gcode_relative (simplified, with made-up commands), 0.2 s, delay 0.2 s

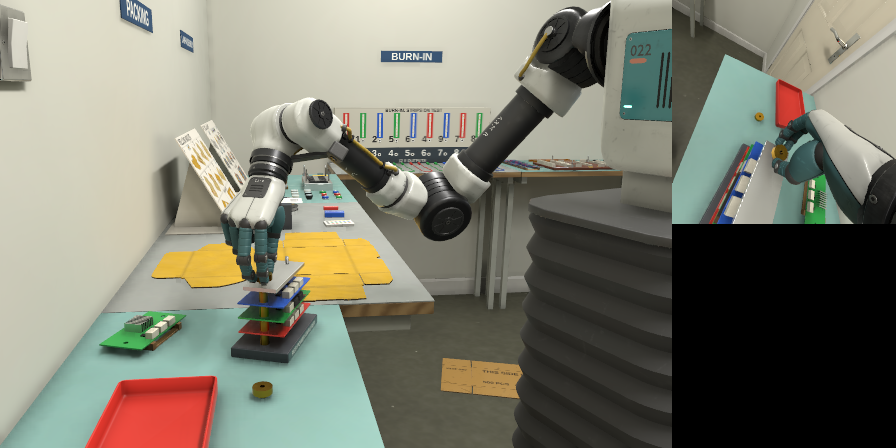R 499 -281 932, 0 -1 -100, 68 73 -1, 18, tips 15 30 124, 24 63 126, 6 64 125, -10 42 56, -22 42 51. Base. Camera 757 499 1190, -42 -88 -22, -90 43 0

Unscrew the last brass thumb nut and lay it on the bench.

G91 G1 X-0.2 Y0.1 Z0.8 A0.2 B0.0 C7.0 S3.8
